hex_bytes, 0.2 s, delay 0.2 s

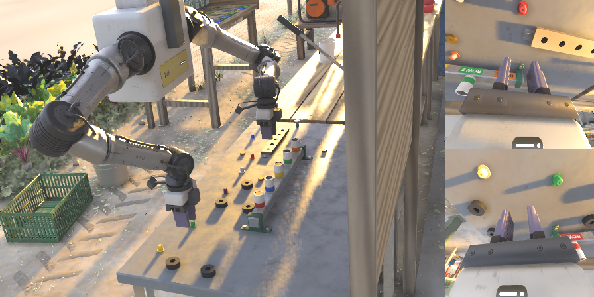R -192 761 1277, 0 100 0, 38 0 93, 29. L 78 738 1764, 0 100 0, 38 0 93, 33. Camera 837, -5 40 91, 99 12 0

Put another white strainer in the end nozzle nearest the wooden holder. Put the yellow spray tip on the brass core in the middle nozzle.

8F4729854800800800B1C8F5A27850800800800A75
